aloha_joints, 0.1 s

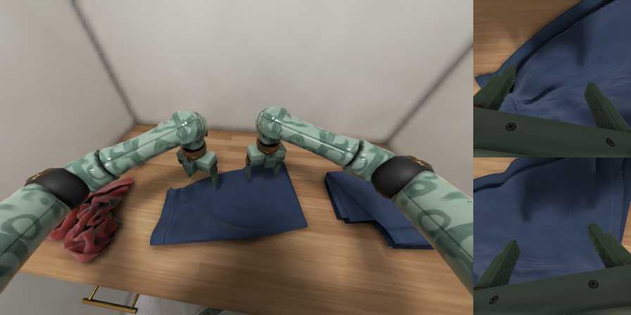R joints 78 22 -73 89 110 -120 91, 524 -91 878, 1 1 -100, 21 -98 -1, 90. L joints 73 27 -67 97 113 -127 85, 499 118 878, -1 -1 -100, -39 -92 1, 90. Torso joints 280. Base. Head 0 46. Camera 171 0 1316, 70 0 -72, 0 -100 0
[1.282, 0.472, -1.178, 1.688, 1.977, -2.213, 1.481, 0.82, 1.367, 0.388, -1.270, 1.549, 1.926, -2.091, 1.583, 0.82, 0.280, 0.000, 0.000, 0.000, -0.001, 0.799]

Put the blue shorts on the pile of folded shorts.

[1.280, 0.466, -1.155, 1.675, 1.980, -2.238, 1.322, 0.82, 1.377, 0.420, -1.286, 1.617, 1.951, -2.094, 1.645, 0.82, 0.280, 0.000, 0.000, 0.000, -0.001, 0.801]
